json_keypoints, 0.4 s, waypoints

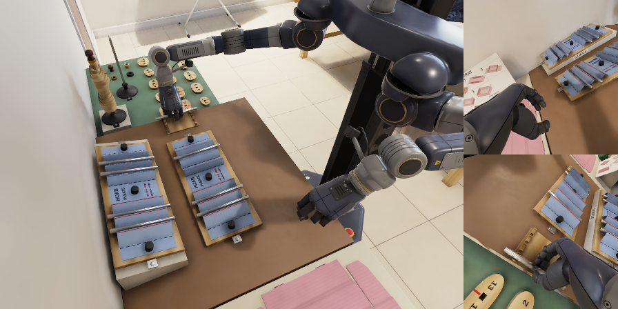R 554 -351 24, 0 -30 -95, 0 95 -30, 14, tips 15 31 125, 24 60 125, 6 61 126, -10 40 66, -21 39 60. L 383 312 169, 8 -17 -98, -100 0 -9, 27, tips 15 -26 124, 23 -68 125, 7 -68 125, -10 -40 66, -21 -39 60. Base. Camera 706 585 790, -26 -62 -74, -92 39 -1
{"right": {"points": [554.0, -314.7, 138.6, 553.9, -367.5, 29.5, 553.9, -334.8, 19.0], "thumb": [14.9, 31.4, 124.7], "index": [23.7, 60.2, 125.4], "middle": [5.9, 61.2, 125.6], "ring": [-9.7, 40.2, 65.7], "little": [-21.1, 38.9, 59.6]}, "left": {"points": [372.6, 332.2, 286.9, 359.3, 311.6, 167.1, 406.0, 311.6, 171.1], "thumb": [14.9, -26.0, 124.4], "index": [23.4, -67.9, 125.4], "middle": [6.6, -67.8, 125.0], "ring": [-9.7, -40.4, 65.9], "little": [-21.2, -39.0, 59.8]}, "base": [0.0, 0.0, 0.000]}

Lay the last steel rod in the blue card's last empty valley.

{"right": {"points": [554.0, -314.5, 136.6, 553.5, -361.4, 25.7, 553.5, -342.4, 19.5], "thumb": [14.7, 38.3, 123.3], "index": [23.8, 54.3, 125.0], "middle": [6.0, 56.7, 124.8], "ring": [-9.8, 40.4, 65.2], "little": [-20.9, 38.8, 59.7]}, "left": {"points": [372.7, 331.8, 287.1, 359.2, 311.3, 167.3, 406.2, 311.3, 171.3], "thumb": [15.0, -26.5, 124.4], "middle": [6.6, -67.9, 125.0], "ring": [-9.7, -40.4, 66.0], "little": [-20.6, -38.9, 59.1]}, "base": [-0.1, -0.2, 0.000]}
